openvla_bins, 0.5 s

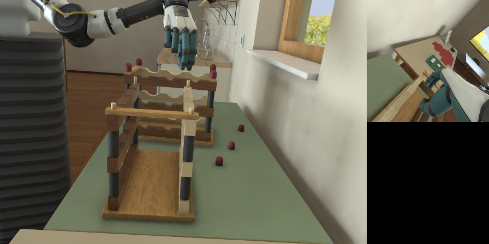R 0 -150 742, -8 95 32, 24 33 -91, 39, tips 15 20 124, 24 73 126, 6 74 125, -10 40 66, -21 40 59. Base. Camera 455, 7 -95 -32

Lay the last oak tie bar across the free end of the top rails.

130 128 129 127 128 128 105 128 128 128 128 128 128 128 128 128 128 128 128 128 128 128 175 221 175
